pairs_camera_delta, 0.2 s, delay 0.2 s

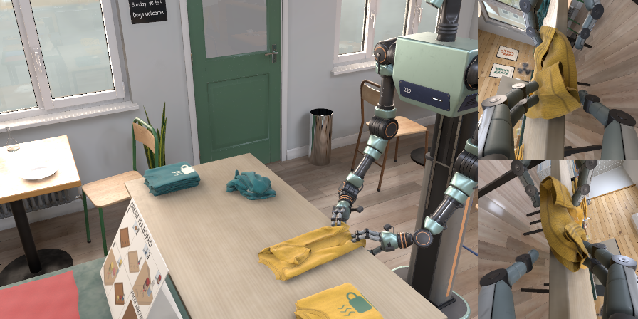R 401 287 1791, -34 63 -70, -34 -77 -54, 61, tips 0 -39 145, 12 40 146, -12 40 146. L 455 327 1701, -92 17 34, 34 77 54, 58, tips 0 38 145, 12 -38 147, -12 -38 147. Base. Camera 1035, -4 -90 -43

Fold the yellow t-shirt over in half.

R: position x=+5 y=+1 z=+2 rotation rx=+0.1 ry=+0.0 rz=+0.0 grip=-12 thumb thumb_x=+0 thumb_y=+7 thumb_z=-1 index index_x=+0 index_y=-7 index_z=+0 middle middle_x=+0 middle_y=-7 middle_z=+0 | L: position x=+2 y=-3 z=-1 grip=-42 thumb thumb_x=+0 thumb_y=-22 thumb_z=-4 index index_x=+0 index_y=+20 index_z=-4 middle middle_x=+0 middle_y=+19 middle_z=-4
